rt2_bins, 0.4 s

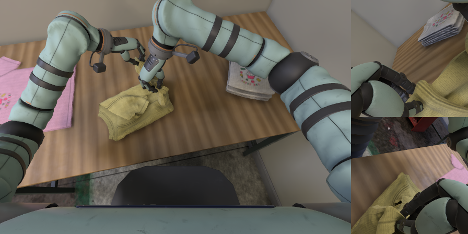R 410 58 150, 8 -14 -99, -49 86 -16, 0, tips 13 34 103, 18 47 105, 3 46 105. L 514 125 150, 11 -17 -98, -57 80 -20, 1, tips 15 -35 102, 21 -49 105, 4 -49 104. Base. Head 0 58. Camera 123 1 551, 42 0 -91, 0 -100 0

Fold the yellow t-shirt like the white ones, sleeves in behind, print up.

0 117 143 130 124 125 130 255 128 128 128 128 128 128 128 128 128 116 143 129 126 125 126 255 128 128 128 128 128 128 128 128 128 128 128 128 128 128
